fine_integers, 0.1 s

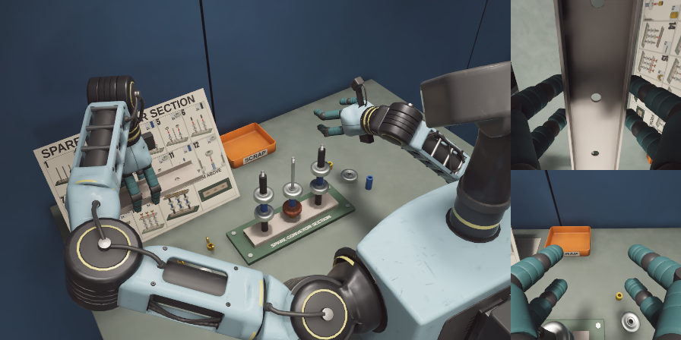R 548 -114 255, 90 7 -44, 8 -100 0, 57, tips 19 -37 131, 19 37 131, -19 37 131, -19 -37 131. L 495 364 276, 0 0 -100, 100 9 0, 50, tips 18 33 131, 19 -33 131, -19 -33 131, -19 33 131. Base. Camera -214 439 941, 67 -30 -68, -44 -90 -4
54756,-11382,25483,-26267,-1110,-16406,5705,1858,-3664,13130,1857,3661,13085,-1857,3676,13098,-1857,-3682,13074,49498,36391,27580,-21166,-23201,25,4975,1840,3315,13088,1857,-3280,13075,-1857,-3280,13061,-1857,3297,13098,0,0,0

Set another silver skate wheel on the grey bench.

53645,-6661,27524,-26218,-1116,-16435,5745,1858,-3683,13131,1857,3695,13086,-1857,3709,13100,-1857,-3715,13076,49449,36367,27753,-21164,-23194,8,3505,1840,1448,12727,1857,-234,12093,-1957,-185,11968,-1957,299,12198,-8,-5,-1
